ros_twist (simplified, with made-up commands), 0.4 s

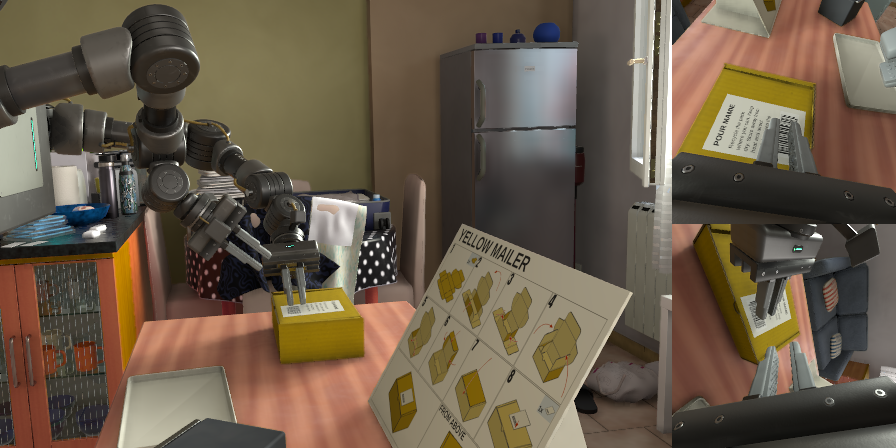R 558 -69 180, 76 5 -65, 65 4 76, 16. L 621 -26 93, 7 -76 -64, -100 -7 -3, 12. Base. Camera 600 -1280 420, 8 99 -15, 100 -9 -4

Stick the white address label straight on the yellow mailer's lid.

right_twist: {linear: {x: 0.000, y: 0.000, z: 0.000}, angular: {x: 0.00, y: 0.00, z: 0.00}}
right_gripper: {position: 0.016}
left_twist: {linear: {x: -0.001, y: -0.002, z: -0.020}, angular: {x: 0.00, y: 0.00, z: 0.00}}
left_gripper: {position: 0.012}
cmd_vel: {linear: {x: 0.000, y: 0.000}, angular: {z: 0.000}}
